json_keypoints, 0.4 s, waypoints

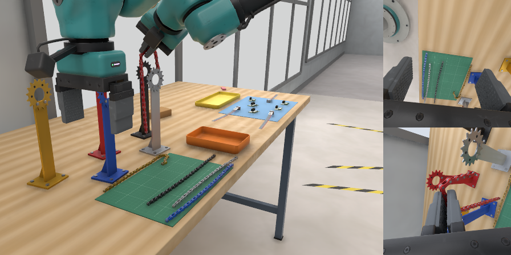R 789 -11 308, 76 -27 -60, -65 -35 -67, 5. L 662 280 227, 0 0 -100, 100 3 0, 94. Camera 276 618 377, 50 -81 -32, -85 -53 1
{"right": {"points": [698.0, 21.8, 379.3, 797.0, -6.2, 316.3, 780.4, -15.1, 299.3]}, "left": {"points": [662.1, 279.8, 347.5, 718.5, 281.7, 227.2, 604.6, 278.2, 227.7]}}

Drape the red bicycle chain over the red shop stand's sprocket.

{"right": {"points": [767.7, 46.8, 369.7, 876.3, 18.0, 326.4, 866.1, 9.0, 311.3]}, "left": {"points": [662.3, 280.0, 347.4, 718.6, 281.8, 227.1, 604.7, 278.3, 227.7]}}
